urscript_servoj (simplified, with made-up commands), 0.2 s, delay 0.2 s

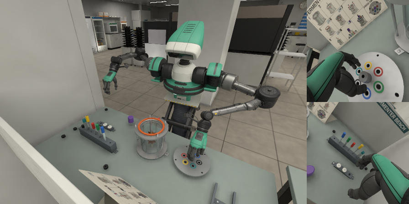R joints 80 129 -61 132 103 -54 8, 340 -442 264, 1 -1 -100, 100 0 1, 66, tips 15 6 124, 24 87 125, 6 87 125, -10 40 66, -22 39 59. L joints 92 70 -102 128 42 -59 68, 470 203 74, 0 1 -100, -100 9 0, 52, tips 15 -13 124, 24 -80 126, 6 -81 125, -10 -40 66, -21 -39 60. Torso joints 215. Base. Camera 1022 244 703, -77 -39 -51, -45 89 -1
right: servoj([1.3957, 2.2584, -1.0694, 2.3095, 1.7962, -0.9480, 0.1356])
right: rq_move(80)
right: set_thumb([0.015, 0.006, 0.124])
right: set_index([0.024, 0.087, 0.125])
right: set_middle([0.006, 0.087, 0.125])
right: set_ring([-0.010, 0.040, 0.066])
right: set_little([-0.022, 0.039, 0.059])
left: servoj([1.6127, 1.2210, -1.7810, 2.2291, 0.7255, -1.0281, 1.1889])
left: rq_move(116)
left: set_thumb([0.015, -0.013, 0.124])
left: set_index([0.024, -0.080, 0.126])
left: set_middle([0.006, -0.081, 0.125])
left: set_ring([-0.010, -0.040, 0.066])
left: set_little([-0.021, -0.039, 0.060])
set_torso([0.215])
set_base([0.000, 0.000, 0.0000])

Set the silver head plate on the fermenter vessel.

right: servoj([1.3985, 2.2604, -1.0661, 2.3094, 1.8005, -0.9513, 0.1336])
right: rq_move(79)
right: set_ring([-0.010, 0.041, 0.066])
left: servoj([1.6007, 1.1913, -1.8599, 2.1971, 0.6345, -0.9781, 1.2585])
left: set_thumb([0.015, -0.013, 0.125])
left: set_ring([-0.009, -0.040, 0.066])
left: set_little([-0.021, -0.039, 0.059])
set_torso([0.214])
set_base([0.000, 0.000, -0.0004])
